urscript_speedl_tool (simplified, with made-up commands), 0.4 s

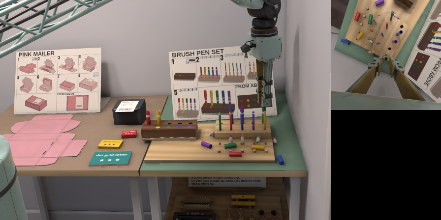R 311 604 1515, 0 100 0, -19 0 98, 24. Base. Camera 1519, -3 38 93, 100 9 0

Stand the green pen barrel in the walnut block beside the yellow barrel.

speedl(in_tool([0.000, 0.000, 0.020, 0.00, 0.00, 0.00]), a=5)
rq_move(220)
set_base([0.000, 0.000, 0.000])
